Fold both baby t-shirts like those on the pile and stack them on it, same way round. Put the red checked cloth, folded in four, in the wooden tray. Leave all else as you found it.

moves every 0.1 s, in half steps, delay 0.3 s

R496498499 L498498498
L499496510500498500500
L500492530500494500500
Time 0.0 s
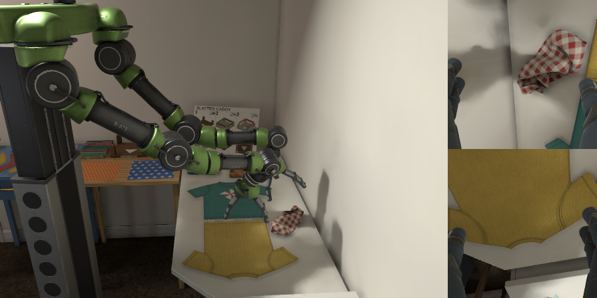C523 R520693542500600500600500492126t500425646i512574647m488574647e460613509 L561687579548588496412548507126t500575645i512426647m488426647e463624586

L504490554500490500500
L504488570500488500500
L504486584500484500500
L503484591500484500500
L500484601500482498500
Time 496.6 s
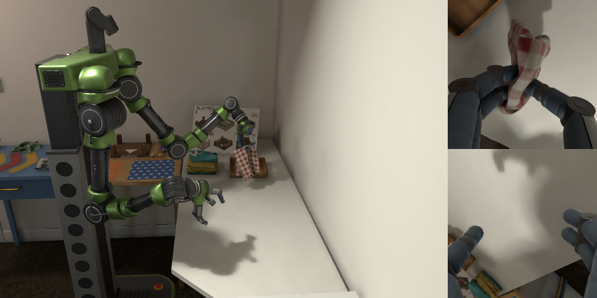C523 R488696557534587536434549443090t500446646i512553647m488553647e382690552 L527683679511599491574486435000t500506641i512492644m488491644e439677673

L529496559500476498500
L531498558500476498500
L532496558502478498500
L534498558502478498500
L534496556502478498500
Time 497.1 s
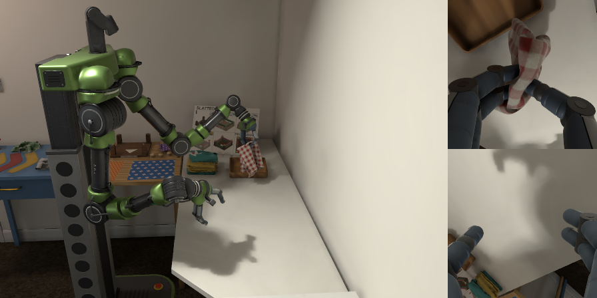C523 R488696557534587536434549443090t500446646i512553647m488553647e382690552 L532683691512599492584485447000t500506641i512492644m488491644e442674678

L534496554500476498500
L536496552500476498500
L536498552500476498500
L535498550499478496500
L537498549499480492500
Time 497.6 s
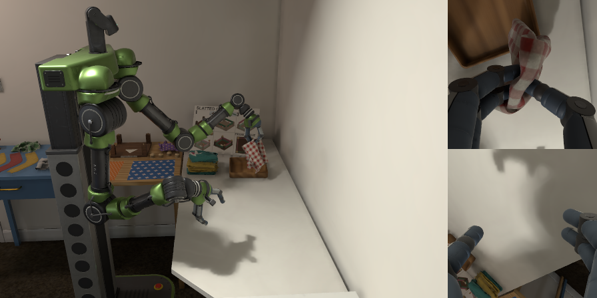C523 R488696557534587536434549443090t500446646i512553647m488553647e382690552 L540682703514599494591485461000t500505641i512492644m488491644e446670682

L539500549499482490500
L543502548498482488500
L545504546498482488500
L547504546500482488500
L548506542500484488500
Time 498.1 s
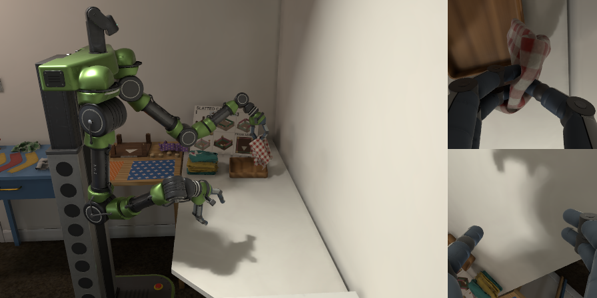C523 R488696557534587536434549443090t500446646i512553647m488553647e382690552 L548682713518598496595482475000t500505641i512492644m488491644e450665686

L546508538500484488500
L543508532498484488500
L538510527499484490500
L535514521499486490500
L531522516501488490500
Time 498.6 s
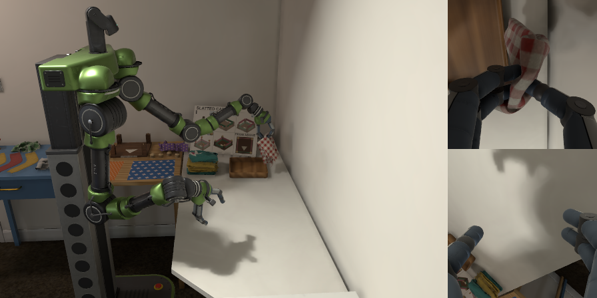C523 R488696557534587536434549443090t500446646i512553647m488553647e382690552 L558684723526597497596474487000t500505641i512492644m488491644e453661689

L528534512501490490500
L523544509501494490500
L517548506501494492500
L508546503499496494500
L494540501
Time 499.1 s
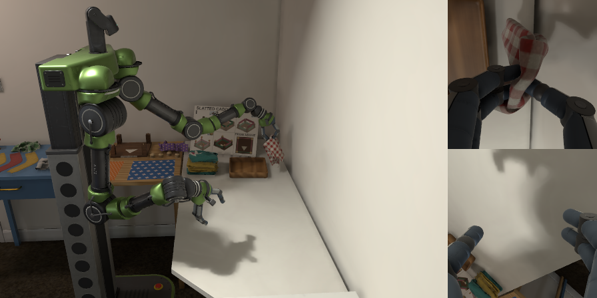C523 R488696557534587536434549443090t500446646i512553647m488553647e382690552 L565688728532595499595468496000t500505641i512492644m488491644e455658690

L480536501
L468532501
L460530502
L458526500
L456526500
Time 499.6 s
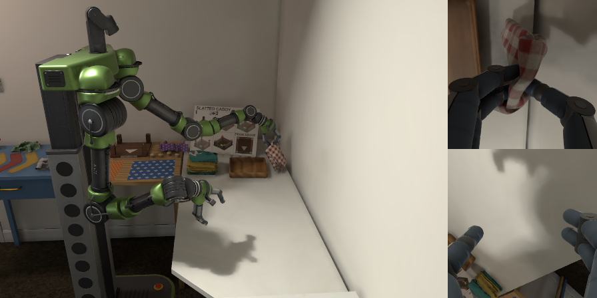C523 R488696557534587536434549443090t500446646i512553647m488553647e382690552 L567697729536593500593464499000t500505641i512492644m488491644e454660690

L460524500
L464522501
L468520501
L470520500
L471518498
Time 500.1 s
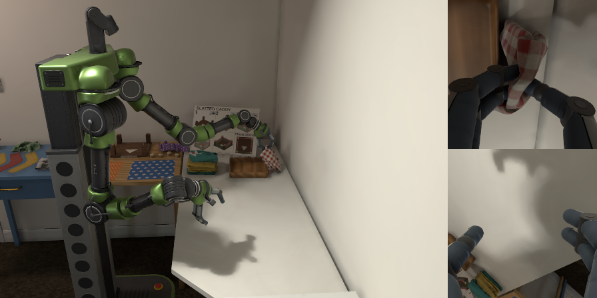C523 R488696557534587536434549443090t500446646i512553647m488553647e382690552 L559703729536593500593464499000t500505641i512492644m488491644e447666688

L471516498
L474516500
L474514500
L476514499
L480510499
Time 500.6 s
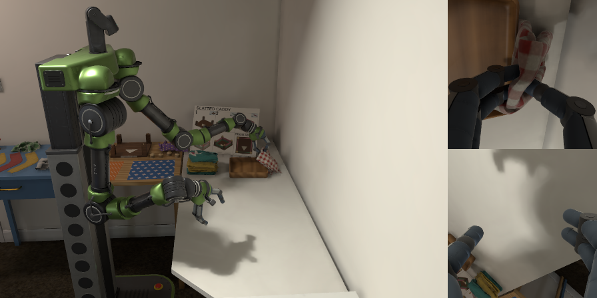C523 R488696557534587536434549443090t500446646i512553647m488553647e382690552 L553708729536593500593464499000t500505641i512492644m488491644e442671687

L486506500
hold
hold
L498498498
hold
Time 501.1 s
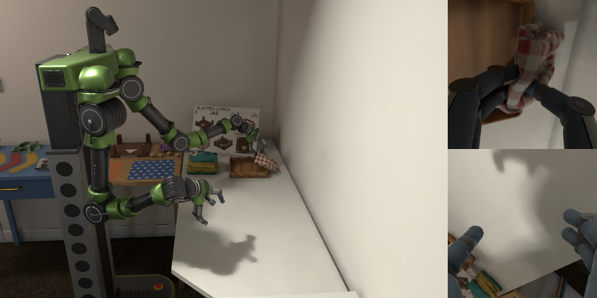C523 R488696557534587536434549443090t500446646i512553647m488553647e382690552 L549711729536593500593464499000t500505641i512492644m488491644e439673686

hold
hold
hold
L497496496
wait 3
L500498498
hold
hold
L494500499
L488504500
L482506499
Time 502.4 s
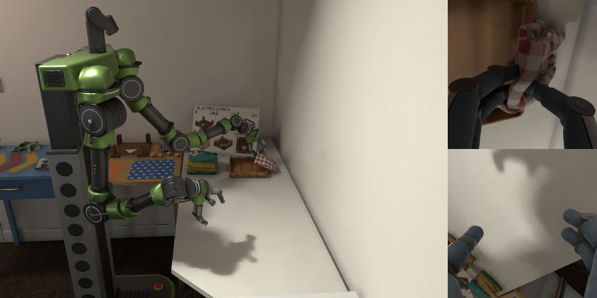C523 R488696557534587536434549443090t500446646i512553647m488553647e382690552 L549711729536593500593464499000t500505641i512492644m488491644e438674686

L480508499
L478510499
L474514500
L472514500
L470514500
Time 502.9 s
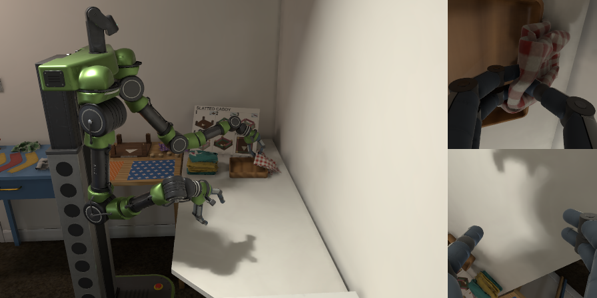C523 R488696557534587536434549443090t500446646i512553647m488553647e382690552 L546712729536593500593464499000t500505641i512492644m488491644e437675685

L467516499
L465514499
L464516499
L464516499
L464514501
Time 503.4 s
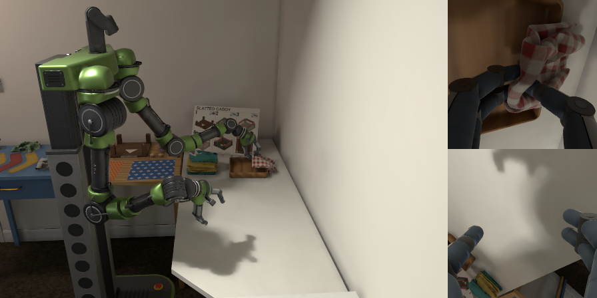C523 R488696557534587536434549443090t500446646i512553647m488553647e382690552 L541715729536593500593464499000t500505641i512492644m488491644e432678684

L464514499
L464512501
L462514499500500502500
L464512501
L465512499500500502500
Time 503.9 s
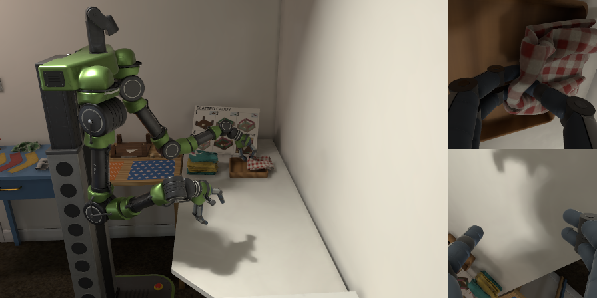C523 R488696557534587536434549443090t500446646i512553647m488553647e382690552 L534719729536593500593464499000t500505641i512492644m488491644e427681682

L468512501500500502500
L470510500500500502500
L471510498
L473508498500500502500
L478506499500500502500
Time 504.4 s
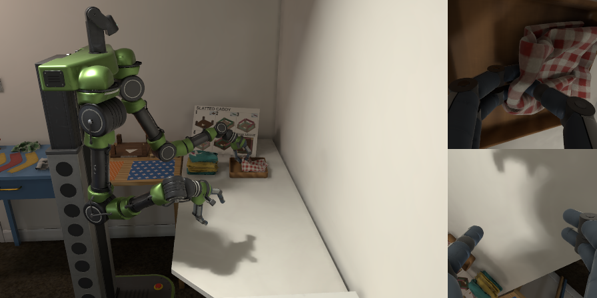C523 R488696557534587536434549443090t500446646i512553647m488553647e383690552 L527722729535594500594465499000t500505641i512492644m488491644e422684680

L482506499
L488504498500500502500
hold
hold
L498498500
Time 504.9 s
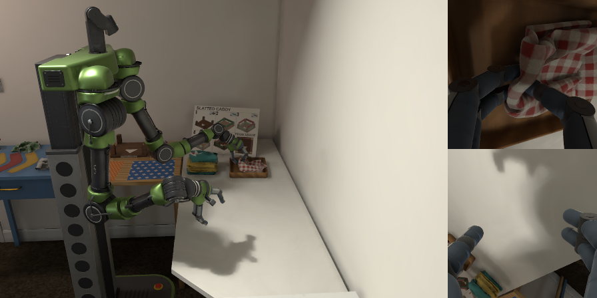C523 R488696557534587536434549443090t500446646i512553647m488553647e383690552 L523724729533594500594467499000t500505641i512492644m488491644e419685678

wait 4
L496498499
L492496499
L488496500498500502500
L486494500
L486494500
L486496498500500502500
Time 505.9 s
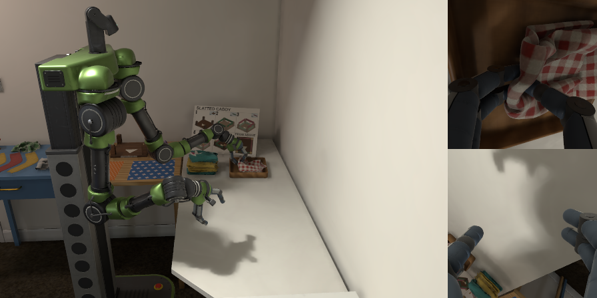C523 R488696557534587536434549443090t500446646i512553647m488553647e383690552 L522724729533594500594467498000t500505641i512492644m488491644e418685678

L486496498
L488496498500500502500
hold
hold
hold
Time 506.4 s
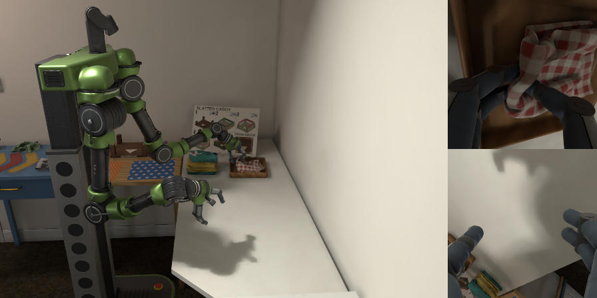C523 R488696557534587536434549443090t500446646i512553647m488553647e383690552 L519723729531595499595469499000t500505641i512492644m488491644e417686678

hold
L498496500500500502500t500483491i500514494m500515493
L498492500501500504500t500495498i500505498m500506498
L498490498501500506500t500508502i500495501m500495501
L498488498501500508500t500513504i500491502m500492502
L496486499501500508500t500518504i500486502m500487502
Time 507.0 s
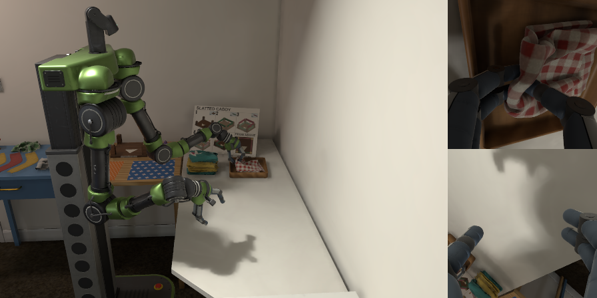C523 R488696557534587536434549443090t500446646i512553647m488553647e383690552 L518723730530595499595470499000t500505641i512492644m488491644e417686677

L496486499499500508500t500510503i500492502m500492502
L494484499499500508500t500509501i500491501m500491501
L494484499t500503500i500496500m500496500
L496484499501500506500t500505500i500495500m500495500
L496484501
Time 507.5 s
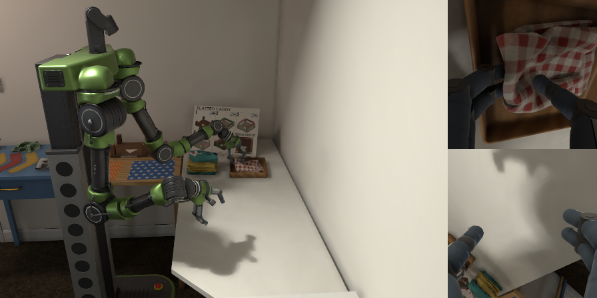C523 R488696557534587536434549443090t500446646i512553647m488553647e383690552 L518721729525597500597475499024t500521646i512480647m488481647e418685678

L496484501501500504500t500503500i500497500m500497500
L496484499t500503500i500497500m500497500
L496484499m500497500
L494484499500500502500t500503500i500497500m500497500
L494482501
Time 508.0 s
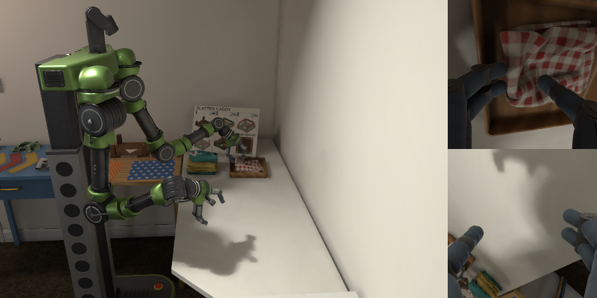C523 R488696557534587536434549443090t500446646i512553647m488553647e383690552 L517718730522598500598478498035t500527646i512475647m488475647e420684679

L496482501500500502500t500502500i500497500m500497500
L496482501
L496482499500500502500t500502500i500498500m500497500
L496482499500500502500
L496482499t500503500i500497500m500497500
